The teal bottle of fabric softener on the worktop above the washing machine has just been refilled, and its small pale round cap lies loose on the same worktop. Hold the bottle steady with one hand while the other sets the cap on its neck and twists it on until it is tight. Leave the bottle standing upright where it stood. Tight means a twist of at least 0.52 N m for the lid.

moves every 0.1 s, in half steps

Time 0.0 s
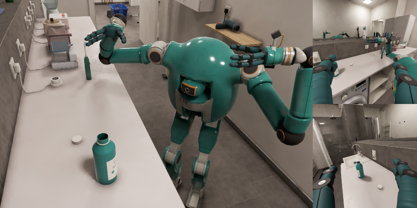C534 R453584488491507401401509510126t500425646i512574647m488574647e432640581 L570574448403509525525504597126t500575645i512426647m488426647e634644428

Rt500501500i500499500m500499500 Lt500499500i500501500m500501500
R497510490500498500500t500509500i500491500m500491500 L494506496t500491500i500509500m500509500
R492524474502492498500t500512500i500488500m500488500 L481514489500496498500t500488500i500512500m500512500
R487542455504486496500t500511500i500489500m500489500 L467524480500494496500t500489500i500511500m500511500
R482560437506482496500t500508499i500490499m500490499 L454532475502492494500t500492500
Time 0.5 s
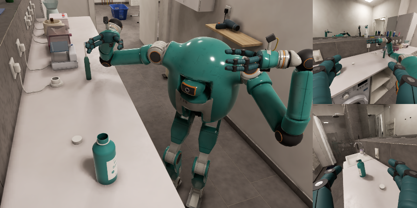C534 R451590481499509400401511502107t500437646i512561647m488561647e433643581 L564578445403510522522504597108t500563646i512438647m488438647e633646428

R479572429506480496500t500507500i500489500m500489500 L442544468502490494500t500494502i500505501m500505501
R479574427506478498500t500506500i500489500m500489500 L429554461499488492500t500502500i500503500m500503500
R479574429508476499500t500506500i500488500m500488500 L421560455499486492500t500501500
R477578431510474501500t500507500i500489500m500489500 L419562454500484494500t500500498
R475576434510474505500t500507500i500496500m500496500 L423560455500484494500t500496500i500502500m500502500
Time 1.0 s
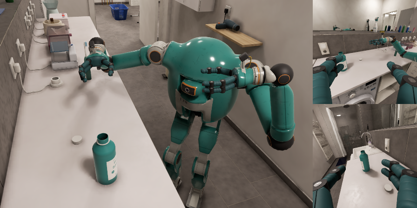C534 R446611461521517404403512481081t500447646i512545647m488545647e434650575 L544594433402517510510502599102t500561646i512442647m488442647e628654431

R475576436513474511500t500508500i500495500m500495500 L425560455500486494500t500483501i500513501m500513501e469530510
R474576438515472517500t500509500 L423562455500486496500t500499500i500499500m500499500
R470578438520470523500t500501500i500496500m500496500e487492427 L423564453500484498500t500492500i500505500m500505500
R466574442524468530500t500512500i500487499m500487499 L425564453500484498500t500507499i500494499m500494499
R466568448527466538500t500502500i500499500m500499500 L427564453500486498500t500505499i500496499m500496499
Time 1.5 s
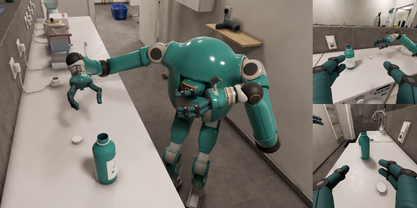C534 R438634443543543421413496451060t500459646i512536646m488536646e430645553 L521612418402520496496502600095t500556646i512444647m488444647e618663435

R467558456529468544500t500501500i500500499m500500499 L427564453500486498500
R469546462533472548500t500498499i500506500m500506500 L427564453500484500500
R472538468537474548500 L425566453498484502500e455534523
R474532476539476547500 L427568453498484504500e452534527
R481528479541480547500 L427568453500482504500e454530529
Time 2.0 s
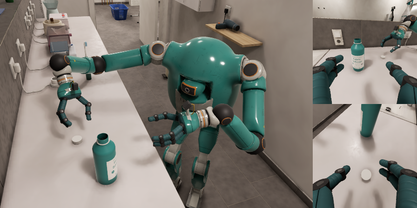C534 R431645436534579449431484429068t500457645i512542646m488542646e429632533 L502628406403518483483503599100t500559646i512442647m488442647e609670440

R485522481545484545500 L429566455500482506500e452526529
R489524485551488543500 L433562461501484508500
R493526486553492540500 L442554466501484508500
R497522488548496533500e543454419 L454538475501486508500
R500518494538498523500e536460437 L465530484501488508500
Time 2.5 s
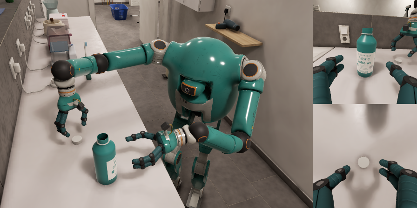C534 R428652433504600493442497418068t500457645i512542646m488542646e437618509 L486642397405512470470500595100t500559646i512442647m488442647e597675447

R500510498523500514500e524474464 L479516491
L492508497
hold
hold
R500502500t500501500i500499500m500499500 L498500500t500498500i500501500m500501500
R498514504t500505500i500495500m500495500 L486512501t500493500i500505500m500505500
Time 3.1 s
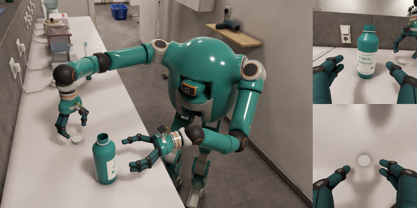C534 R428653434500600500443500418068t500457645i512542646m488542646e440615505 L484644396406511468468500595099t500559646i512442647m488442647e595676449

R496526506e491504513 L468522500
R496538506t500505500i500495500m500495500e489504515 L454524495t500496500i500505500m500505500
R498544504t500505500i500495500m500495500e493514511 L445520490i500505500m500505500
R500542502t500507500i500494500m500494500 L447516486
R500532500t500503500i500497500m500497500 L455506485t500504500i500505500m500505500
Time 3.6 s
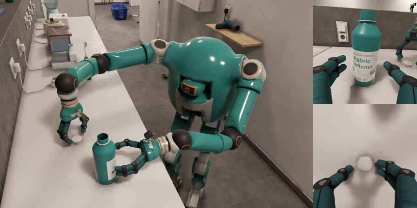C534 R427663435500600500443500418053t500464645i512535646m488535646e438618508 L472649394406510468468500595087t500553646i512449646m488449646e586672449

R500526500t500505500i500495500m500495500 L469506490i500505500m500505500
R500516500t500504500i500495500m500495500 L481502493i500505500m500505500
R500508500t500504500 L492500497i500505500m500505500
R500502500t500504500i500495500m500495500 Li500505500m500505500
Rt500504500i500495500m500495500 L500500500i500505500m500505500
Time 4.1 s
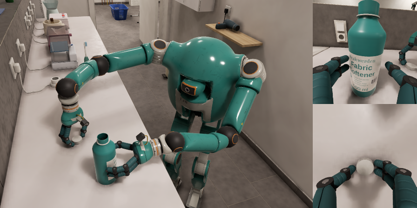C534 R427667435500600500443500418042t500470645i512529647m488529647e438620508 L467649392406510468468500595084t500557646i512456646m488456646e583669448

Rt500504500i500495500m500495500 Li500505500m500505500
Rt500504500i500495500m500495500 Li500505500m500505500
Rt500504500i500495500m500495500 Li500505500m500505500
Rt500499500i500500499m500495500 Li500505500m500505500
Rm500498500 Li500505500m500505500
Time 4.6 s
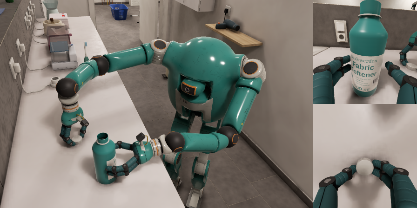C534 R427667435500600500442500418034t500473646i512525647m488523647e438620508 L467649392406510468468500595078t500557646i512462647m488462647e583669448

Rt500512496i500490497m500492497 Li500505500m500505500
Rt500526490i500481494m500484494 Li500505500m500505500
Rt500528489i500479494m500482493 Li500505500m500505500
Rt500523492i500483495m500485495 Li500505500m500505500
Ri500482495m500484495 Li500505500m500505500
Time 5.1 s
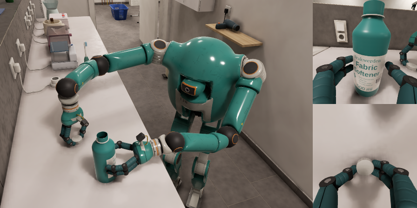C534 R427667435500600500442500418030t500476645i512524646m488521646e438620508 L467649392406511468468500595073t500557646i512467647m488467647e583669448

Rt500522492i500481494m500483494 Li500505500m500505500
Rt500523491i500480493 Li500505500m500505500
Rm500482493 Li500505500m500505500
Rt500524490i500479493 Li500505500m500505500
R500496500m500481493 L500498502t500492500i500501500m500501500
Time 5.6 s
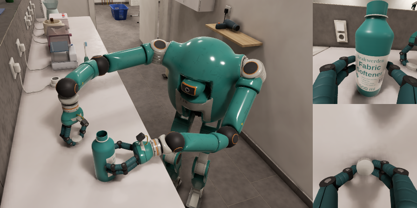C534 R427667435500600500442500418030t500476645i512524646m488521646e438620508 L467649392406511468468500595068t500557645i512473647m488473647e583669448

R504478500500496500500t500525490i500478493 L500490502t500478499i500510497m500510497
R510454497500492500500t500526489i500478492 L500482502t500465497i500518494m500518494
R523428490500488500500i500477492m500480492 L507478508t500460494i500526490m500526490
R539412483500484500500 L513484517i500527490m500527490
R549410481502484500500t500527488i500476491m500479492e522432474 L522492527500502502500t500462494i500529490m500529490
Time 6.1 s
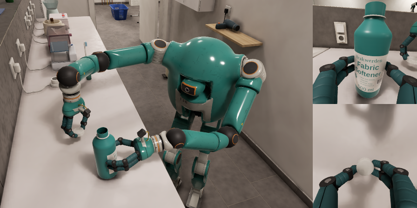C534 R432652433500600500450500414029t500476645i512524646m488521646e440613505 L469646394406511468468500595063t500552645i512472647m488472647e583670448

R553414478502486500500t500528488e526428476 L526492534500504502500
R557418478500488500500m500478492e530434474 L529496538500504500500
R562420476500488498500t500529487i500475490m500478491e538438471 L529496540500504500500
R564424474500488498500e546442467 L531498540500504500500
R568430471500488500500e552446466 L531500538500504500500e523524518
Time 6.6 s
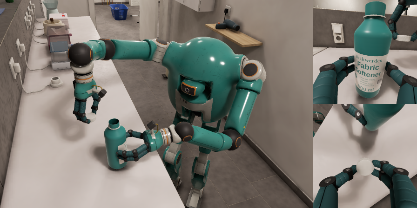C534 R450628426501600500462501407029t500476645i512524646m488521646e453592496 L477645406405510472471500596063t500552645i512472647m488472647e591679453

R574434471500488500500e556450466 L529500538500506500500e521526517
R576438469500488500500 L526500534e521522515
R580444466500486500500 L520498527
R582454466500484500500 L513504521500502502500
R574474471500486500500 L509512511
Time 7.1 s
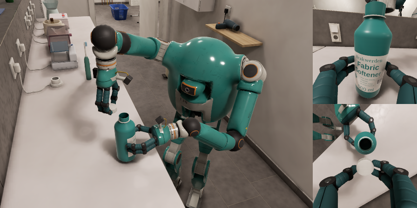C534 R469614418501600501473501404029t500476645i512524646m488521646e468584487 L483646413404510474474500597063t500552645i512472647m488472647e595683457

R562488476498488500500 L504514504500502500500
R545500481498492500500 L500518502
R529504486500494500500 L500516502
R514504493500496500500 L500508500
hold
